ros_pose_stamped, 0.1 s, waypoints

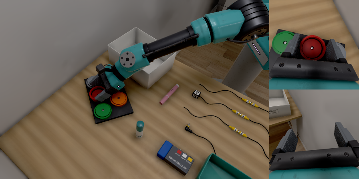R 555 -139 273, 90 14 -42, 33 -85 42, 94. L 945 359 58, 79 26 -56, 31 -95 0, 66. Camera 860 807 677, -8 -58 -81, -99 10 3
right_pose: {position: {x: 0.5553, y: -0.1394, z: 0.2726}, orientation: {x: 0.801, y: 0.262, z: 0.531, w: 0.089}}
right_gripper: {position: 0.0940}
left_pose: {position: {x: 0.9448, y: 0.3588, z: 0.0579}, orientation: {x: -0.872, y: -0.138, z: -0.464, w: 0.075}}
left_gripper: {position: 0.0658}

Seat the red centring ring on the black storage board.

right_pose: {position: {x: 0.5552, y: -0.1395, z: 0.2726}, orientation: {x: 0.801, y: 0.262, z: 0.531, w: 0.089}}
left_pose: {position: {x: 0.9453, y: 0.3587, z: 0.0589}, orientation: {x: -0.872, y: -0.105, z: -0.475, w: 0.057}}
left_gripper: {position: 0.0563}
